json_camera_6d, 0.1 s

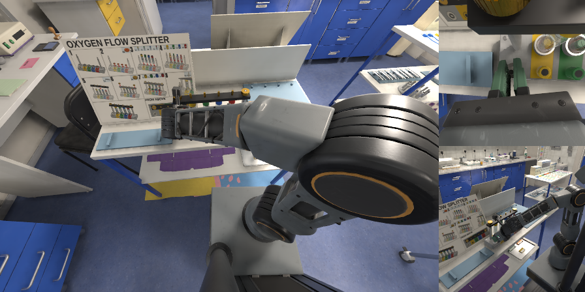R -141 -80 549, -17 -13 98, 96 -24 14, 9. Base. Camera 495, 0 -52 -86
{"arm": {"position": [-0.141, -0.080, 0.549], "rotation": [-0.218, -0.961, -0.169, 0.960, -0.243, 0.139], "gripper": 0.009}, "base": [0.000, 0.000, 0.000]}

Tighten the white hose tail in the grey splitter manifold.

{"arm": {"position": [-0.143, -0.080, 0.549], "rotation": [0.088, -0.983, -0.160, 0.993, 0.100, -0.064], "gripper": 0.000}, "base": [0.000, 0.000, 0.000]}
